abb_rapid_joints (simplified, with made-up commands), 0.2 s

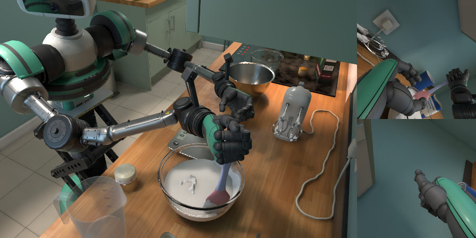R joints 80 11 -47 57 -43 -55 167, 815 -167 326, 96 21 21, 18 -97 15, 0, tips 54 100 78, 23 46 56, 5 45 53, -12 42 47, -29 41 44. L joints 63 38 -50 84 124 -16 32, 666 41 196, 8 -99 10, -100 -8 0, 34, tips 15 -22 124, 23 -71 125, 6 -71 125, -10 -40 66, -21 -39 59. Torso joints 228. Base. Camera 888 -544 632, -45 66 -61, 83 56 0
T_ROB_R: MoveAbsJ [80.0,11.0,-47.3,56.9,-43.1,-55.1,166.6], v10, fine, tool0;
T_ROB_R: g_MoveTo 0.0;
T_ROB_R: Set_thumb [54.4,99.9,78.2];
T_ROB_R: Set_index [23.0,46.5,56.0];
T_ROB_R: Set_middle [5.1,44.8,53.3];
T_ROB_R: Set_ring [-12.2,42.2,46.5];
T_ROB_R: Set_little [-28.8,40.6,43.6];
T_ROB_L: MoveAbsJ [62.6,37.6,-49.7,84.4,123.7,-16.0,32.4], v10, fine, tool0;
T_ROB_L: g_MoveTo 33.8;
T_ROB_L: Set_thumb [15.2,-22.1,124.3];
T_ROB_L: Set_index [23.2,-70.8,125.3];
T_ROB_L: Set_middle [6.0,-71.0,125.1];
T_ROB_L: Set_ring [-9.7,-39.7,66.3];
T_ROB_L: Set_little [-21.5,-38.7,59.4];
Set_torso [228.2];
Set_base [0.0,0.0,0.0];

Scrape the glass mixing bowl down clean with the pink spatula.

T_ROB_R: MoveAbsJ [81.8,7.3,-47.8,52.0,-44.2,-54.1,167.6], v150, fine, tool0;
T_ROB_R: Set_thumb [54.8,100.0,78.0];
T_ROB_R: Set_index [23.6,48.9,55.7];
T_ROB_R: Set_middle [5.1,47.5,53.0];
T_ROB_R: Set_ring [-12.4,44.6,45.5];
T_ROB_R: Set_little [-29.5,41.9,43.7];
T_ROB_L: MoveAbsJ [62.6,37.6,-49.6,84.4,123.8,-16.0,32.3], v10, fine, tool0;
T_ROB_L: Set_thumb [15.0,-21.6,124.4];
T_ROB_L: Set_index [23.2,-70.2,125.2];
T_ROB_L: Set_middle [6.0,-70.6,124.8];
T_ROB_L: Set_ring [-9.7,-39.6,66.1];
T_ROB_L: Set_little [-21.3,-38.7,59.5];
Set_base [0.0,0.1,0.0];
